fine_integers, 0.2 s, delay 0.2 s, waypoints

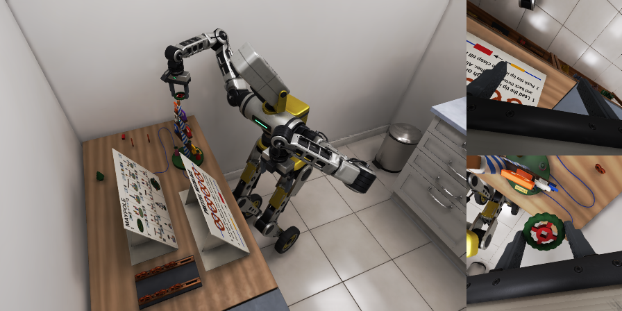R 275 -394 341, 0 -1 -100, 53 -85 1, 60. L 299 259 314, 0 0 -100, 0 100 0, 110. Base. Camera 863 680 1147, -45 -53 -72, -75 66 -1
27522,-39428,34055,30074,8709,8,6004,29938,25933,31424,-23,31408,3,11000,0,0,0

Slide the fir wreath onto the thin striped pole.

29851,-33060,40390,30284,8175,61,5005,30015,25915,31413,-23,31410,-12,11000,-1,-1,2
